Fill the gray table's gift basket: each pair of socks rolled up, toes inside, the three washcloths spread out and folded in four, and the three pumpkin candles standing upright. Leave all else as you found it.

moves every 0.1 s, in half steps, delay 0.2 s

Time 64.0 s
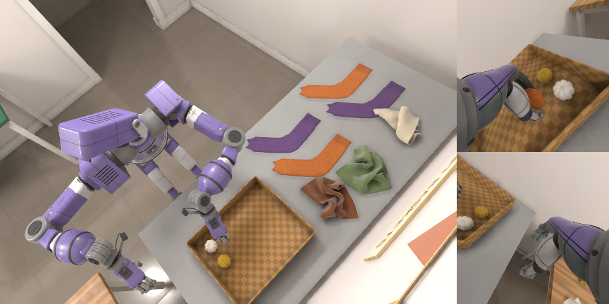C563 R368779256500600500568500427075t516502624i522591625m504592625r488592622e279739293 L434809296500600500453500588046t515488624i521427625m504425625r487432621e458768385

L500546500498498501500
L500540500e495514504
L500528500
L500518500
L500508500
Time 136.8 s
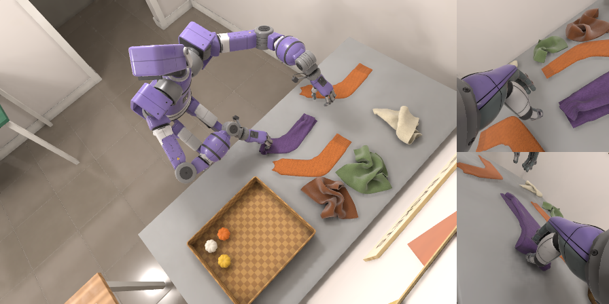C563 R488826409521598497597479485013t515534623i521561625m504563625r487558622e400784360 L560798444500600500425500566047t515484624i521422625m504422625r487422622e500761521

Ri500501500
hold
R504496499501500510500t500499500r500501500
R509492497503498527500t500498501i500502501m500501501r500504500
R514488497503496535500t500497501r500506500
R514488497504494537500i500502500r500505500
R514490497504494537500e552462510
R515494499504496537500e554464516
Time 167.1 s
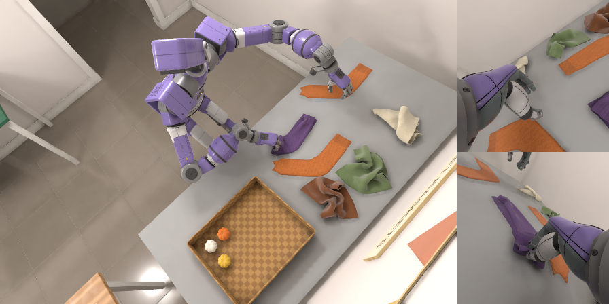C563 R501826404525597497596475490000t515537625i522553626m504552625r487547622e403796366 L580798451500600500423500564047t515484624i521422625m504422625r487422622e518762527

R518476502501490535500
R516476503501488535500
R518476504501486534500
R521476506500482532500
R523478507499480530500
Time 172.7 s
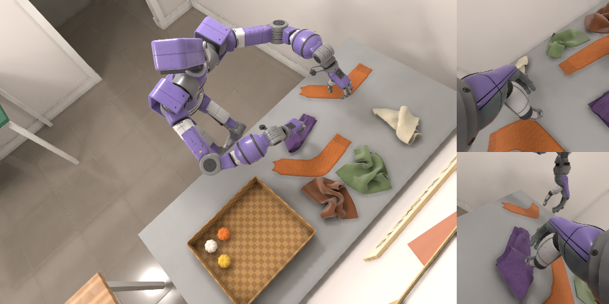C563 R525809412515598513575480563025t515527624i521567625m504567625r487567622e432777364 L580798451500600500423500564047t515484624i521422625m504422625r487422622e518761527

R486500490 B503508500
R485500486 B504510500
R482500485 B505511500
R480500484 B505513500
R477500482 B505514500
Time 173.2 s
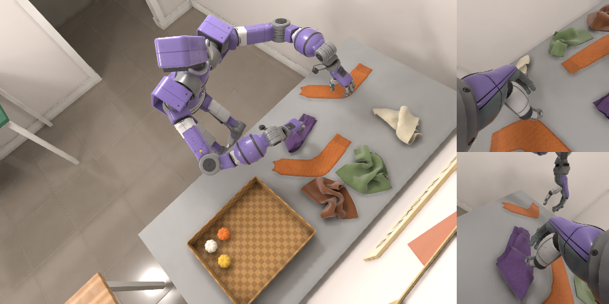C563 R525809411515598513575480563025t515527624i521567625m504567625r487567622e432777365 L583798454500600500423500564047t515484624i521422625m504422625r487422622e521761529

R475502481 B505514500
R473500482 B506515500
R473500477 B506516499
R477500480 B506515499
R474500479 B506515500
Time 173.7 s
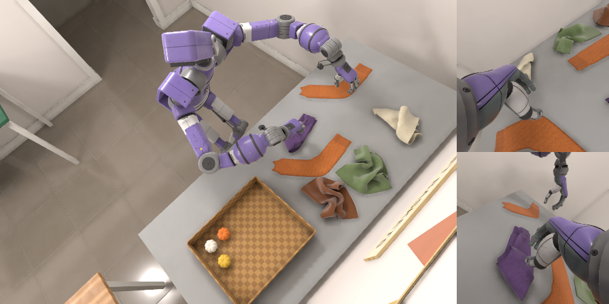C563 R525809411515598513575480563025t515527624i521567625m504567625r487567622e431777366 L589798458500600500423500564047t515484624i521422625m504422625r487422622e527761534

R474500479 B506514500
R477500482 B506514500
R480500484 B505513500
R482500485 B504511500
R484500489 B503509500
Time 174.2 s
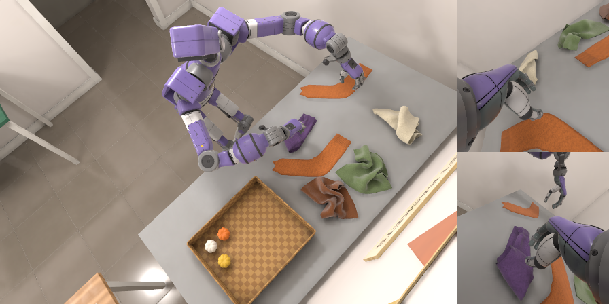C563 R525809411515598513575480563025t515527624i521567625m504567625r487567622e431777368 L596798463500600500423500564047t515484624i521422625m504422625r487422622e533761538

R486500490 B503507500
R490500491 B502506500
R494500496 B502504500
hold
R497500499
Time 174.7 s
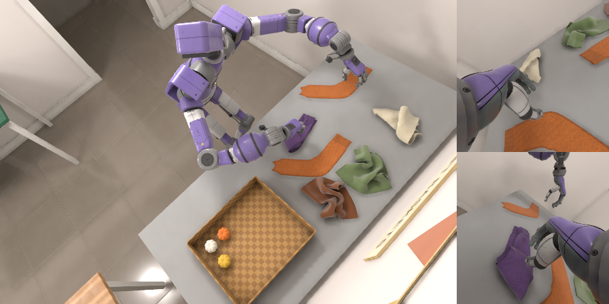C563 R525809411515598513575480563025t515527624i521567625m504567625r487567622e430776370 L599798466500600500423500564047t515484624i521422625m504422625r487422622e537761541

hold
hold
hold
R492508490506506492500t500498500i500502500m500502500r500502500
R485514480511512484500t500497500i500503500m500503500r500504500
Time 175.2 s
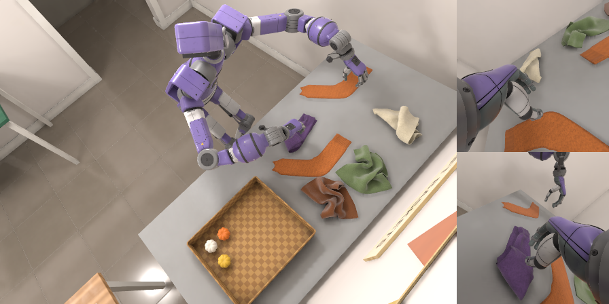C563 R525809411515598513575480563025t515527624i521567625m504567625r487567622e430776370 L599798466500600500423500564047t515484624i521422625m504422625r487422622e538761542

R480520473513516481500m500503500
R481520475514514480500t500497500i500503500m500503500r500503500
R482520477514514480500r500502500
R484520478513514481500t500497500i500503500m500503500r500503500
R485524482509512489500m500502500
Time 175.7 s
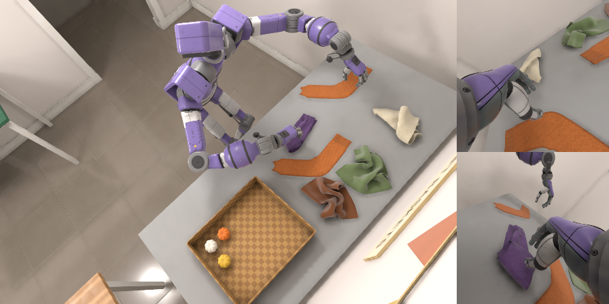C563 R522813406530593520577464552033t515523624i521571625m504571625r487571622e419779370 L599798466500600500423500564047t515484624i521422625m504422625r487422622e538761542

R490528489504510494500t501498500m500502500
R496530493500508500500
R497530497497504505500
R499530498495502510500
R500526500491502516500t500501500i500499500m500498500r500498500
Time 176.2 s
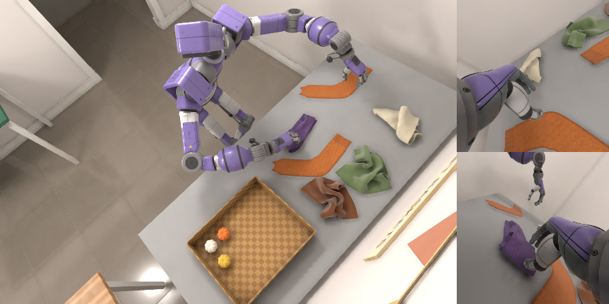C563 R519819402539590521579456543038t515521624i521573625m504574625r487574622e410782371 L599798466500600500423500564047t515484624i521422625m504422625r487422622e538761542

R503522503489502523500t500504500i500498500m500499500r500494500
R505516503486500526500t500508499i499496499m500498499
R504510501489500518500t500511498i499494499m500497499
R502504499r500498500
Rt500503500i500497500m500498500r500498500
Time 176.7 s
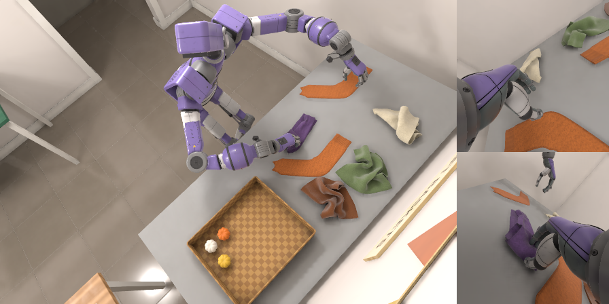C563 R519825403523597512585474546030t515526623i521570625m504572625r487569622e415782371 L599798466500600500423500564047t515484624i521422625m504422625r487422622e538761542

Rt500499501r500498500
Rt500497501i500500501r500498500
Rm500499501r500498500
Rt501500500i500499500m500498500r500498500
Rt501505499i500496499m500497500
Rt501509498i500494498m500496499r500498500
Ri500495499
Ri500496500
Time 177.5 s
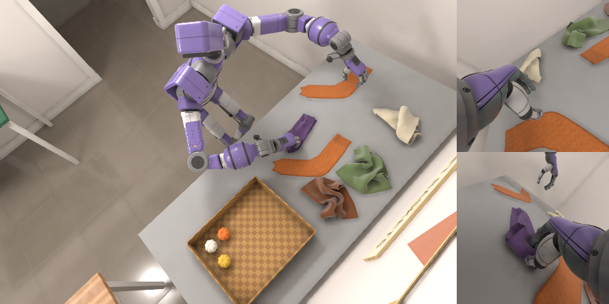C563 R519826402522597512585475546023t516530623i521567625m504568625r487564622e417782371 L599798466500600500423500564047t515484624i521422625m504422625r487422622e538761542

Rt500504500i500496500m500498500r500499500
Rt500503500r500499500
Rt500504499i500496499m500497500r500498500
Rt500504499i500495499m500497500r500497500
hold
Rt501504499i500495499m500498500
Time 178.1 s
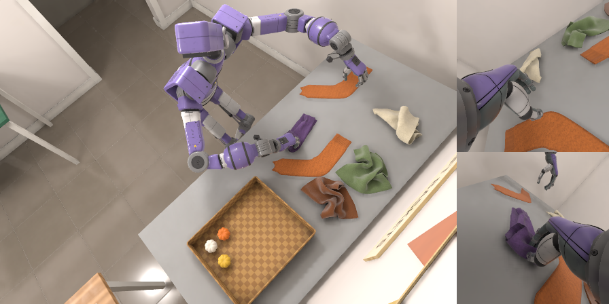C563 R519826402522597512585475546011t516537622i521563625m504563624r487561622e417782371 L599798466500600500423500564047t515484624i521422625m504422625r487422622e538761542

Rm500498500r500498500
R501500502499500503500t501504499i500495499
R504490505494498513500t500505499m500498499
R509480508487496523500m500498499
R511474509482494529500i500495499r500499500
R511472509483494531500t501505499m500497500
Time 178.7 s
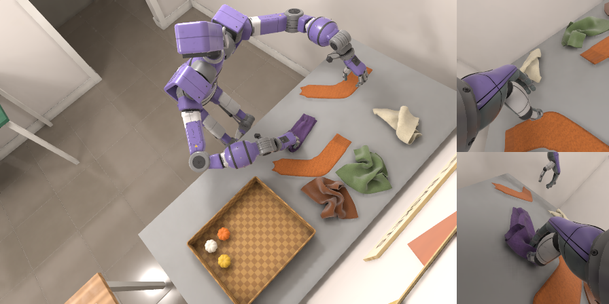C563 R519824403516598509586482547008t515538622i521561625m504561625r487558622e418781371 L599798466500600500423500564047t515484624i521422625m504422625r487422622e538761542

R513472513482492529500r500499500
R516472516482490527500t501506498i500495498r500498500
R517474518480490528500t500507498i500494498m500497499
R517474518482488527500e579464516
R518478521481486525500
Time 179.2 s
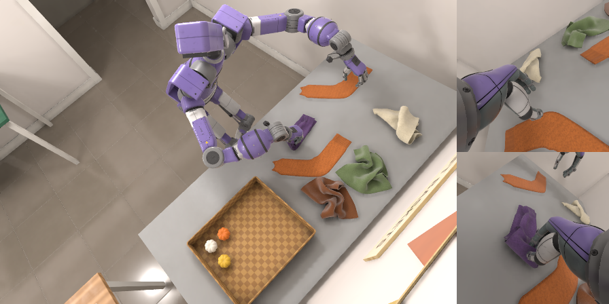C563 R522818406490599493583512554006t516538623i521559625m504560625r487556622e436776372 L599798466500600500423500564047t515484624i521422625m504422625r487422622e538761542

R521482525481484525500
R522488526480484523500r500499500
R522488528482482521500
R520490529481480519500
R520492527483480518500
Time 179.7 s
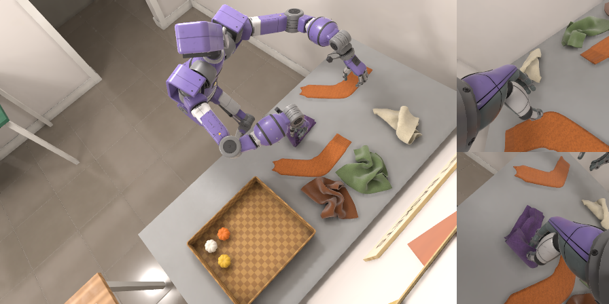C563 R526813411470592474570539559006t516538623i521559625m504559625r487555622e456768378 L599798466500600500423500564047t515484624i521422625m504422625r487422622e538762542

R512496517489488512500
hold
hold
hold
hold
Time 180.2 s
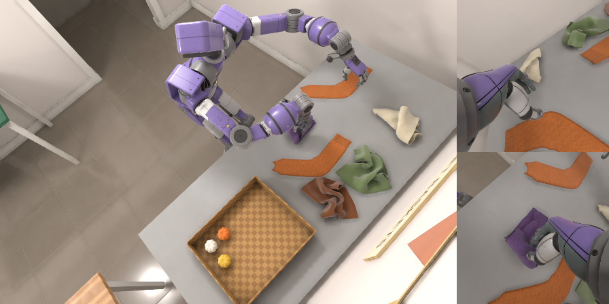C563 R529811415464585462558552562006t516538623i521559625m504559625r487555622e468764386 L599798466500600500423500564047t515484624i521422625m504422625r487422622e538762542

hold
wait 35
R509502508495492504500
R517504518490484508500
R520502523487482511500
R518502523486482509500
